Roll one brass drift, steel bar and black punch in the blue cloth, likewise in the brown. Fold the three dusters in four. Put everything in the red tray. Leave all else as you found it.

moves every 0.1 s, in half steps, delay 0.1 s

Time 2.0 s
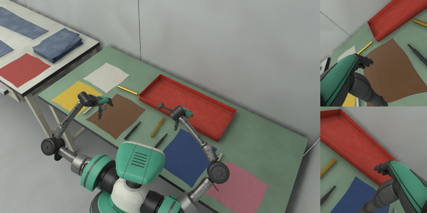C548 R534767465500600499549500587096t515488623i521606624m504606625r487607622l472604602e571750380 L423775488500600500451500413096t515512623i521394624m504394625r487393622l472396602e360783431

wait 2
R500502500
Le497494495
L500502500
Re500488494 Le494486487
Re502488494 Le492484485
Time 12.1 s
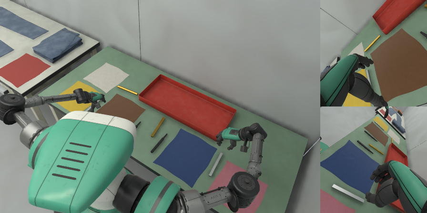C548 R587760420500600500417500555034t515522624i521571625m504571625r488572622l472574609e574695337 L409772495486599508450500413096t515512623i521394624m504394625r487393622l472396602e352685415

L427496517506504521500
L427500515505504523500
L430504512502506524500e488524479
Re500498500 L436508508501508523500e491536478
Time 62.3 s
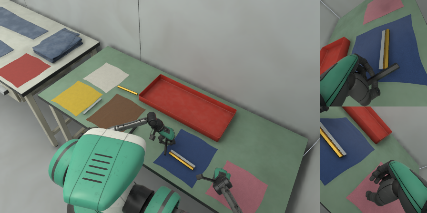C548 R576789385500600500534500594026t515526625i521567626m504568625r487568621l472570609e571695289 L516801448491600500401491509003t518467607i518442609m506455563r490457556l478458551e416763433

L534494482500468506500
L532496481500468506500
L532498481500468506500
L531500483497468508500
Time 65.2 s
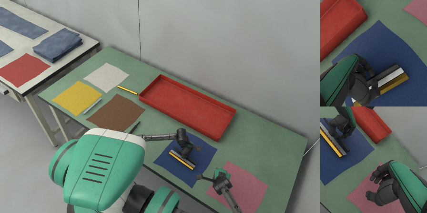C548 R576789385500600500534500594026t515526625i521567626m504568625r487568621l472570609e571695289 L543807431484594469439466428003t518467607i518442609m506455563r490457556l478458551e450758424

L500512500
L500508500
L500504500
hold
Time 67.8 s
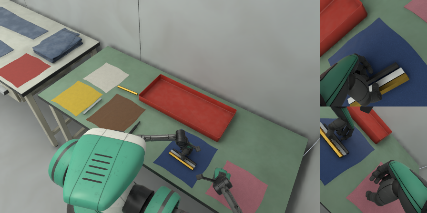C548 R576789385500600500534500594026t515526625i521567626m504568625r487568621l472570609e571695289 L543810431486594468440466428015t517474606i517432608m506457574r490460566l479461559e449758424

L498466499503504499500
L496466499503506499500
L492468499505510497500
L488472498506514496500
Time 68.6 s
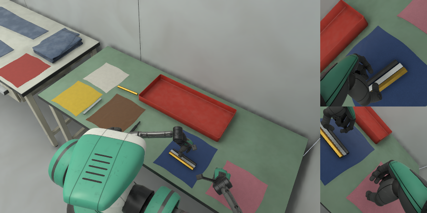C548 R576789385500600500534500594026t515526625i521567626m504568625r487568621l472570609e571695289 L540799431486596475430472434015t517474606i517432608m506457574r490460566l479461559e445756429

L471488499508514496500
L469490498507514498500
L473496497505514497500
L480498497503510499500
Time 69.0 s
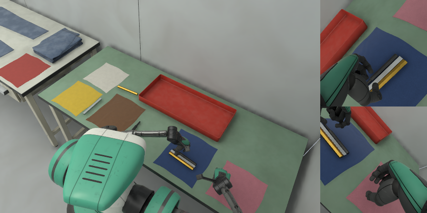C548 R576789385500600500534500594026t515526625i521567626m504568625r487568621l472570609e571695289 L534796431486597482423478440015t517474606i517432608m506457574r490460566l479461559e438757432

hold
hold
L500498500500500500500
hold
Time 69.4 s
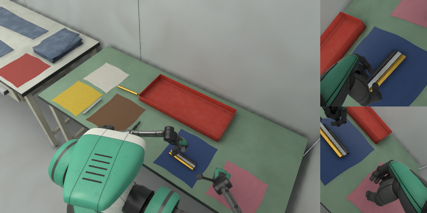C548 R576789385500600500534500594026t515526625i521567626m504568625r487568621l472570609e571695289 L532796431486598484420479443015t517474606i517432608m506457574r490460566l479461559e435758432

hold
Lt500502504i499496506m500500505r500501501
L500500500t500512514i500485515m499497521r500503512l500501504
Lt500525517i501471516m498477542r498489540l500499526
Lt499531511i503469508m498445543r496454553l497476546
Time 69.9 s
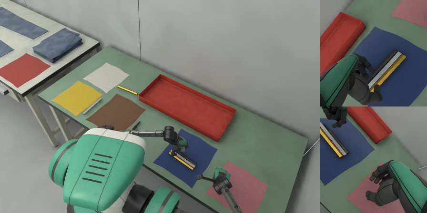C548 R576789385500600500534500594026t515526625i521567626m504568625r487568621l472570609e571695289 L532796431486598484421479443029t518482617i516421621m506456590r491463575l479462563e435757432

Lt499524503i505481500m499448526r497436539l492441538
Lt498512499i503493498m500464507r499448513l493443516
Lt498505499m500484500r501477500l497466497
Lr501491498l500487495
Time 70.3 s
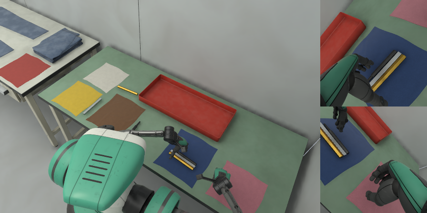C548 R576789385500600500534500594026t515526625i521567626m504568625r487568621l472570609e571695289 L532796431486598484420479443096t516510623i520398625m504399626r487399623l472406607e435757432

Lr500496499l500494497
Ll500496498
Ri500501500 Lt500497501i501498499l500497499
R497500501500498500500t500497500i500503500m500503500r500503500l501503500 L497500501501502498500t500490502i501503500m500506500r500506500l500502501
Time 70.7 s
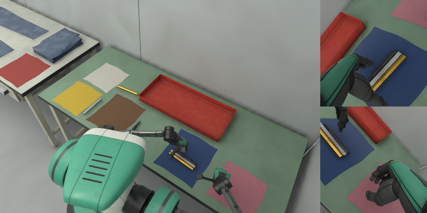C548 R576789385500600500534500594026t515526625i521567626m504568625r487568621l472570609e571695289 L532796431486598484420479443096t515512623i520399626m504394625r487394622l472397603e435757432

R493500502500494500500 L494498500501506498500t500489501i500508500m500512500r500511500l500508504
R487500502500488500500t500498500 L488498498501510498500t500488500i500506499m500512500r500511500l500510505
R482498504500484500500l500501500 L482498496503514499500t500490499i500504498m500512500r500511500l500510503
R477500505500480500500 L476498496503520497500t500489500i500506499m500512500r500511500l500512502e470496513
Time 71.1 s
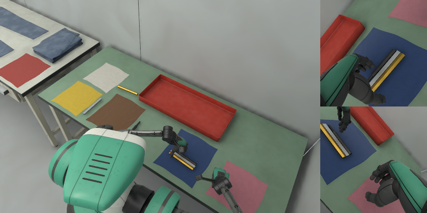C548 R574789385500600500528500596032t515523625i521570626m504571625r487571621l473573609e571695290 L530796431486598485418480447076t515498624i521408626m504406625r487405622l472407608e433758433

R472500507500474500500 L472498495503526497500t500487500i500511500m500512500r500511500l500512501
R468502506500470500500 L470498494501528496500t500487500i500512500m500512500r500511500l500511500
R468502508500470500500 L470498494501528496500t500490500i500511500m500512500r500512500l500509500
R468504508500470500500 L470498494504528495500t500492500i500511500m500505500r500511500l500503500
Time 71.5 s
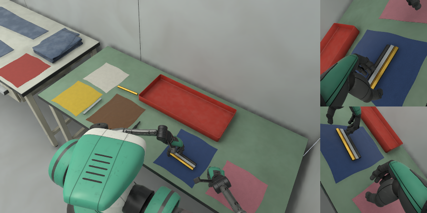C548 R569789386500600500510500599032t515523625i521570626m504571625r487571621l473573609e571692293 L525796430486598489409483462047t515483624i521420626m504422625r488420622l473423609e427757435

R468504508500470500500 L471498492504528495500t500498500i500505500m500505500r500505500l500502500
R468506508500470500500e501472540 L473500493503528497500t500497500i500504500r500503500
R470506509500470500500e506494525 L475498494501530496500t501497499i500503499
R472506507500468500500 L475500494504530495500t501488498i500508499m500504499
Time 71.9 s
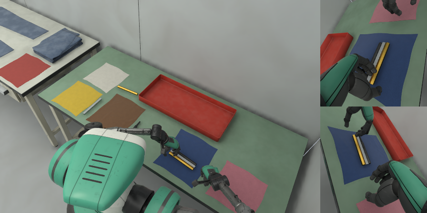C548 R562790388500600500489500599032t515523625i521570626m504571625r487571621l473573609e571687300 L519796429488599495403487481034t515478624i521428626m504429625r488428622l472426609e419757437

R470506507500468500500 L475500492504528495500t500498500i500502500m500501500
R470506507502468501500 L476500490503528497500t500503501i500498501
R472506507500470500500 L478498490501528496500
R471508509500470500500 L480500491502528494500i500498500
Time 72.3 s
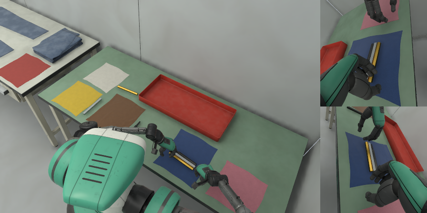C548 R557791390500600500468500595032t515523625i521570626m504571625r487571621l473573609e574695298 L514796427490599499401490501030t515475624i521431626m504430625r488429622l472427609e413757437

R471508509500470500500 L480500491501528496500
R474510508500470500500 L480502491499530496500
R476512509500468500500 L482504492499530496500
R474516508500468500500 L482510492497528495500
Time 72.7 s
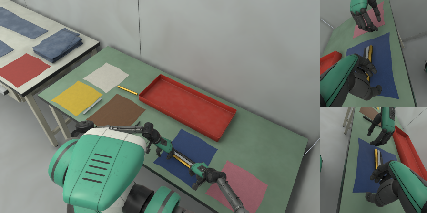C548 R551793391500600500449500586032t515523625i521570626m504571625r487571621l473573609e577706298 L510796425494600501403493521032t515476625i521430625m504430625r488429622l472427609e408756437

R473518510500470500500 L482510492497528495500
R473520510499470502500 L484514492497528495500
R476520509499470502500 L484514492497528495500
R478520507502474501500 L488514492497526495500
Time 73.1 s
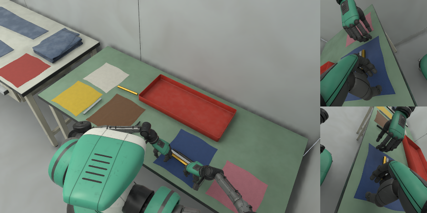C548 R546797393500600499431500572032t515523625i521570626m504571625r487571621l473573609e579706307 L507798424497600501408497540032t515476625i521429625m504430625r488429622l472427609e404756437

R481516506502478501500 L490512492499522496500
R486514504500482500500 L492510493499516497500
R490510503500486500500 L493508496499512497500
R493506502
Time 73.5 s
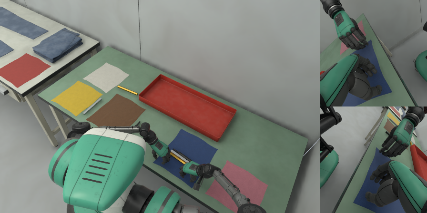C548 R543801395500600500421500561032t515523625i521570626m504571625r487571621l473573609e580707314 L505801422500600500415500553032t515476625i521429625m504430625r488429622l472427609e403757436

L498500499500504500500
hold
hold
hold
hold
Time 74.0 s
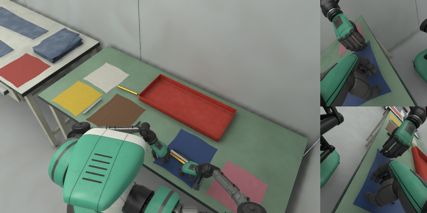C548 R542801395500600500420500560032t515523625i521570626m504571625r487571621l473573609e581707315 L505801422500600500417500555032t515476625i521429625m504430625r488429622l472427609e403757436

R500498500500498500500
R501498498
R503500499500500500500
R501500498
hold
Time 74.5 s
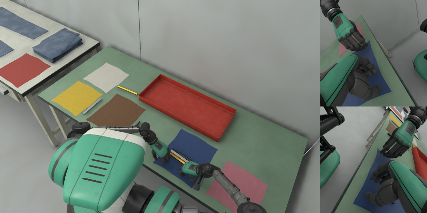C548 R543801395500600500419500559032t515523625i521570626m504571625r487571621l473573609e581707315 L505801422500600500417500555032t515476625i521429625m504430625r488429622l472427609e403757436

hold
R503502499 L500502500500498500500
R505504497 L502506501
R508508496500502500500 L504510499500498500500
R508510496 L504512499500498500500
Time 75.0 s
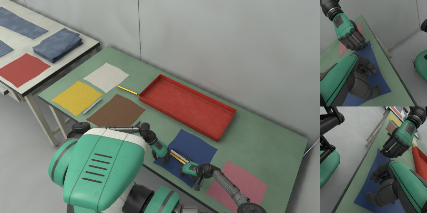C548 R543802394500600500420500559032t515523625i521570626m504571625r487571621l473573609e581707315 L505802422500600500416500554032t515476625i521429625m504430625r488429622l472427609e403758436

R508512496500504500500 L504512501
R505510497 L504512501500496500500
R505510497500502500500 L502512501
R503512499500502500500 L502514501e499498502
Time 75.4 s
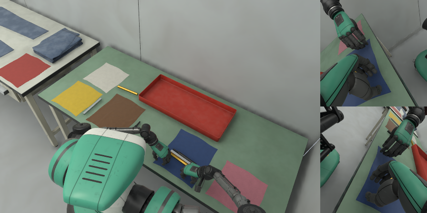C548 R544804393500600500421500561032t515523625i521570626m504571625r487571621l473573609e581709314 L506804422500600500415500553032t515476625i521429625m504430625r488429622l472427609e404759435

R503512499 L500514500500498500500
R501512498 L500512500
R500512500 L500512500
R500512500 L500512500
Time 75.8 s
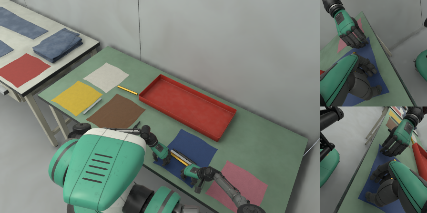C548 R545806393500600500421500562032t515523625i521570626m504571625r487571621l473573609e581709315 L506807422500600500414500552032t515476625i521429625m504430625r488429622l472427609e403759435

R500512500 L500510500
R500508500 L500508500
hold
hold
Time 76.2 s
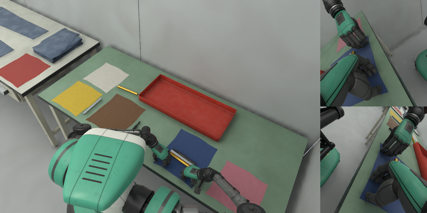C548 R545809393500600500421500562032t515523625i521570626m504571625r487571621l473573609e581710316 L506809423500600500414500552032t515477625i521430625m504430625r488429622l472427609e404759435

R500502500
R500504500
R500504500 Lt499500500
Ri500501500
hold
R500504500 Lt500501500
Rt500504500i500498500m500498500r500498500l500498500 Lt500497500i500503500m500503500r500504500l500502500
R497504501t500506500i500495500m500496500r500496500l500495500 L503504499t500495500i500505500m500505500r500506500l500504500
R495504503m500496500r500496500 L505504497i500505500m500505500r500506500l500505500
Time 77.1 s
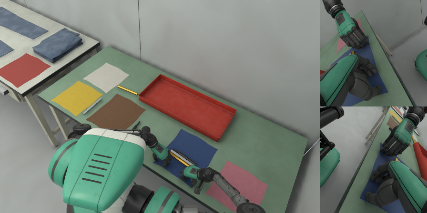C548 R545809393500600500421500562031t515524625i521569625m504570625r487570621l473573609e581710316 L506809422500600500414500552031t515476624i521430625m504431625r488430622l472427609e404759435

R494504504t500505500i500495500m500496500r500496500l500495500 L505504497t500495500i500506500m500505500r500506500l500505500
R494504504t500505500i500495500m500496500r500496500l500495500 L505504497t500496500i500506500m500505500r500506500l500505500
R494504504i500495500m500496500r500496500l500495500 L505504497t500496500i500506500m500505500r500506500l500506500
R494504504t500505500i500495500m500496500r500496500l500495500 L505504497t500496500i500506500m500506500r500506500l500506500
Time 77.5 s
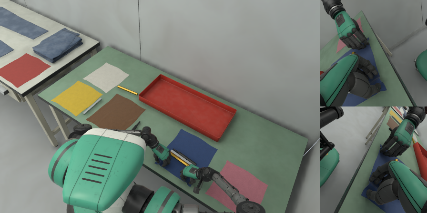C548 R544809394500600500421500562019t515530625i521564626m504565625r487565621l472566609e581710318 L507809422501600500414500552019t515470624i521436626m504437626r488438622l472433610e405760435

R495504503t500505500i500494500m500496500r500496500l500495500 L505504497t500496500i500507500m500506500r500506500l500506500
R495504503t500505500i500494500m500496500r500496500l500495500 L505504497t500496500i500507500m500506500r500506500l500506500
R494504504t500505500i500494500m500496500r500496500l500495500 L505506497t500495500i500508499m500506499r500506499l500506500
R494506504t500505500i500493500m500495501r500496500l500495500 L503506497t500495500i500508499m500506500r500506499l501506500
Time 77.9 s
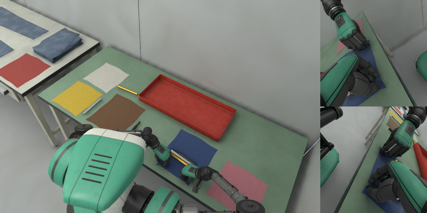C548 R543809395500600500422500562008t515536625i521558626m504560625r487560621l472559609e581710319 L509809421501600500414501552007t515466624i521443626m504445626r487446622l472441610e406760435

Rt500505500i500493499m500495500r500496500l500494500 Lt500495500i500507499m500505500r500506500l501506500
Rt501506500i500493498m500495500r500496500l500494500 L500504500t500494500i500507498m500505500l500506500
Rm500494499r500495500l500495500 Lt501493499r500502500
Rt501503499i499497499m500495500r500495500 Lt502482494i499510496m500506497
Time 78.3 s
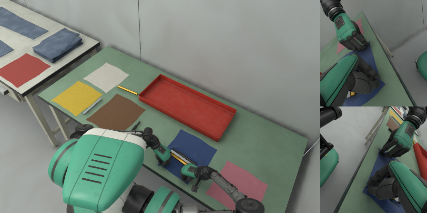C548 R542809396500600500422500562000t514538626i522552626m504554626r487555621l472552610e581709320 L510809420501600500414501552000t514463625i521449626m504450626r487453622l472449610e407760435

Rm500494499r500495500 L497506501t504468485i498517492m501509494
Rt501512496i499494498m500497498r500495500 Lt506458476i497523488m501512492
R501506498t503527489i498487494m501494496 Lt506459477m502512493
Rt505540480i498480490m501491494 Lm500513493
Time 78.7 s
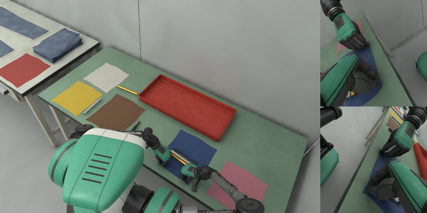C548 R542809396500600500421500562000t514538626i521552626m504551626r487548622l472549609e581709320 L509809420501600500414501552000t514461625i521450626m505450626r487453622l472451610e407760435

Rt507542477i498477489m501489494
Li497524488
hold
R500502500 L499502502
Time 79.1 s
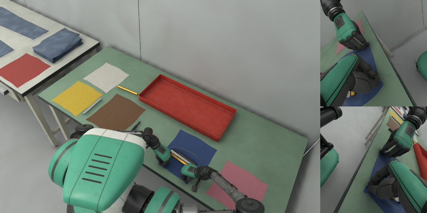C548 R542809396500600500421500562000t514541625i521552626m505552626r487547621l472549609e581709320 L510809420501600500414501552000t514461625i521450626m504451625r487453622l472451610e407760435

R500496500 L499496502
R503488503 L501488503499500502500
R504480506 L503480503
R508474509 L508474507t506460478
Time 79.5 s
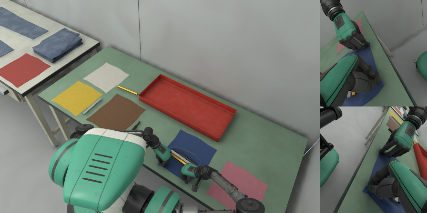C548 R542808396500600500421500562000t514541625i521552626m505552626r487547621l472549609e581709320 L510808421500600500415500552000t514460625i522450626m504451625r487453622l472451610e407760435

R507472511497500501500 L509472511499500502500
R510472514497500503500 L510472514497500503500
R512474515494500504500 L511474516495500503500
R513474517494500504500 L513474517494500504500
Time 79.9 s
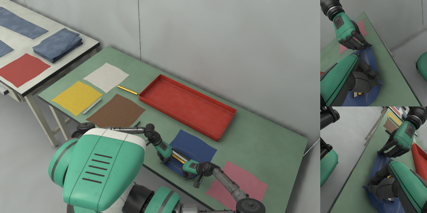C548 R544802398499600499421500562000t514541625i521552626m505552626r487547621l472549609e581708319 L511803423499600499414500552000t514460625i522450626m504451626r487453622l472451610e410758437

R514474520494500504500 L514474520494500504500
R516476520494500504500 L516476520494500504500
R516478520494500504500 L516480520494500504500
R516482522494500504500 L518482521494500504500
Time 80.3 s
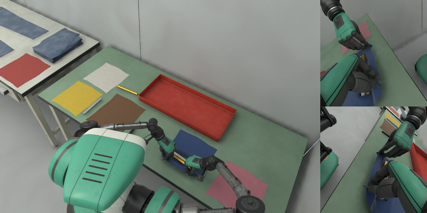C548 R547797402496600495422500562000t514541625i521552626m505552626r487547621l472549609e581707321 L514798426496600495414499552000t514459624i522450626m504451626r487453622l472451610e414756438

R518486523494500504500 L518486523494500504500
R518490523492500506500 L518490523494500506500
R519492525494500506500 L519494525494500506500
R519494525494500504500 L519496525494500504500
